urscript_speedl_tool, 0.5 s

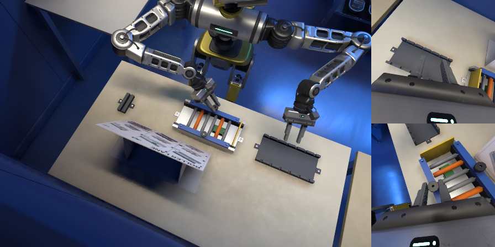R 142 1041 532, 56 69 -45, -62 -1 -78, 27. L 437 978 355, -13 71 -69, -98 0 19, 39. Base. Camera 1979, 1 92 40, 100 -1 0

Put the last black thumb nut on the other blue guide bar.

speedl(in_tool([-0.011, 0.001, 0.010, 0.00, 0.00, 0.00]), a=5) # right
rq_move(255) # right
speedl(in_tool([0.000, 0.000, 0.000, 0.00, 0.00, 0.00]), a=5) # left
rq_move(164) # left
set_base([0.000, 0.000, 0.000])
